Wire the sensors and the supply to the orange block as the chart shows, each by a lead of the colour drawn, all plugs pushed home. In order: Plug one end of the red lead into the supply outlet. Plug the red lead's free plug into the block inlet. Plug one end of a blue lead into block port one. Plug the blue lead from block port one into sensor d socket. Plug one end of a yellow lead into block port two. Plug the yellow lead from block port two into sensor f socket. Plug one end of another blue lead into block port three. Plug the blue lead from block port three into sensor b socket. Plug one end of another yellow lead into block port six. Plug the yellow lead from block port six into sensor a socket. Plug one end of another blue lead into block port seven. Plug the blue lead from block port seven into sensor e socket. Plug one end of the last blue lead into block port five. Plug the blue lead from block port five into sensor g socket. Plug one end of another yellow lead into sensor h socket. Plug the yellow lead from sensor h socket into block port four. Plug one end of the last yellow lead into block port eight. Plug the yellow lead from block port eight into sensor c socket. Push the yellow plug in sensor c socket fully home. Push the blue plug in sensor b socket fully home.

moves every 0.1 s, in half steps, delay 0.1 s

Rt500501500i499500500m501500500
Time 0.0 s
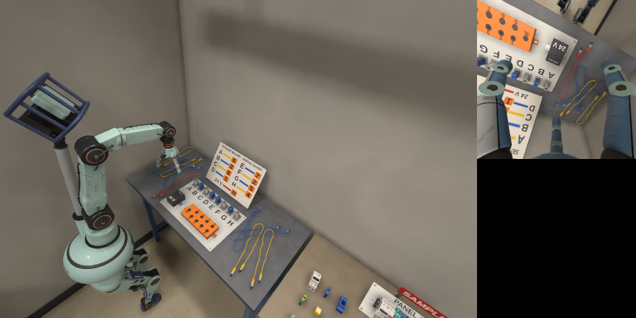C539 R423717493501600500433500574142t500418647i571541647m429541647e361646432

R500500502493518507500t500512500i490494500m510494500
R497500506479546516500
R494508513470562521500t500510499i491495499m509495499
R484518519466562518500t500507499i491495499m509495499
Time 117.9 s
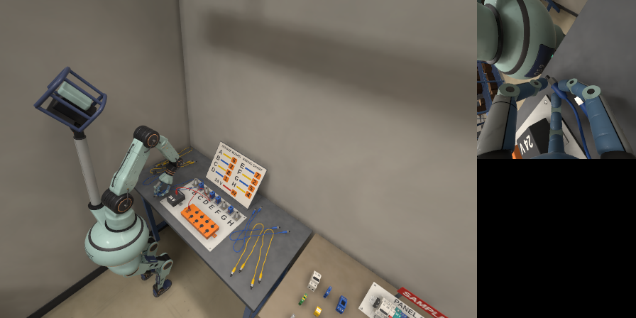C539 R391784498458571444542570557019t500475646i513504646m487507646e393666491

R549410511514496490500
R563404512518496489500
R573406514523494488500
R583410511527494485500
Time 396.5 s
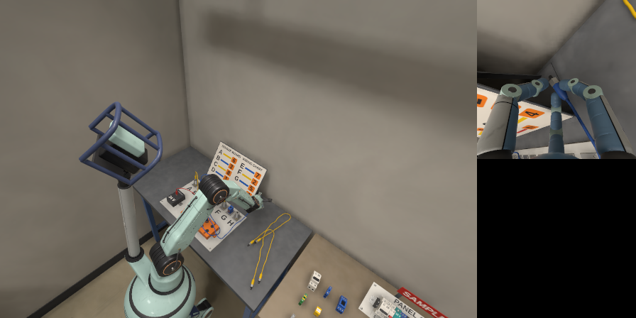C539 R559770482529570566475572435018t500477647i514506647m489506646e490665404

R496442497481492503500
R493444493481492503500
R483440483477492504500
R473436471473490505500
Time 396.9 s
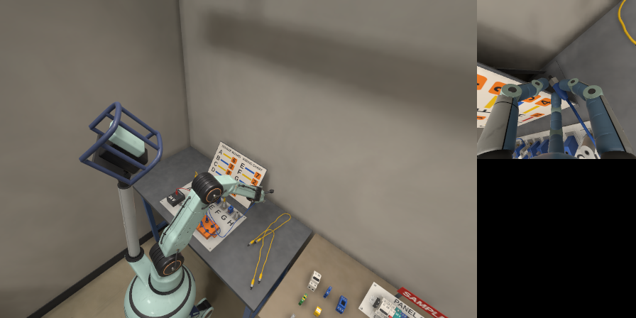C539 R557759480524578558477563426018t500477647i514506647m489506646e486661402

R457442449466488506500
R438452429462486507500
R423468421460486507500
R414482417460484507500
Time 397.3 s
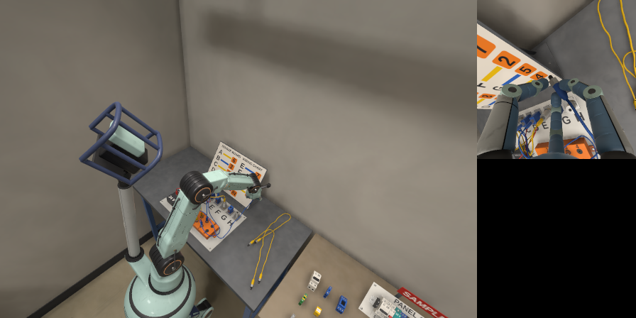C539 R544747465517592536484538409018t500477647i514506647m489506646e473652393

R408494424458484506500
R403500439454482508500
R411500477449480511500
R423498518445480510500
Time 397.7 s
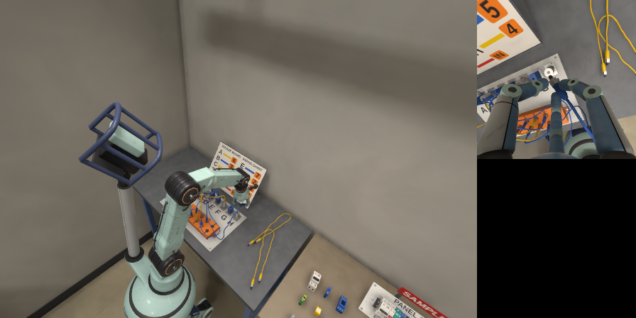C539 R527746452511599511494511401018t500477647i514506647m489506646e465649388

R444502551448480509500
R461504568453482510500
R472510572457484510500
R481516570460484509500
